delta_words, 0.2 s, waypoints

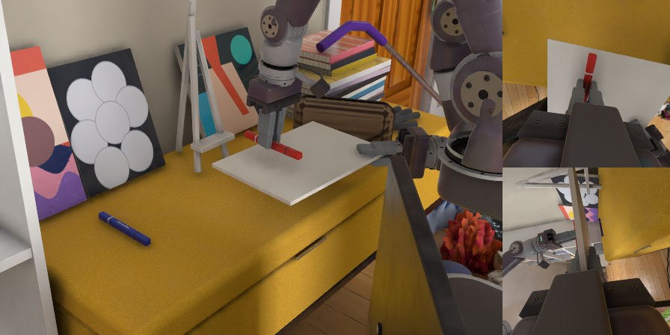R 232 514 1070, -100 0 -10, 0 100 1, 12. L 42 465 1028, -8 99 7, 70 1 72, 13. Camera 612, 1 46 89, 100 -2 0

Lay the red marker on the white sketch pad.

R right 0 tipleft 1 close 12 L right 62 down 13 away 26 cw 1 tipright 1 close 13
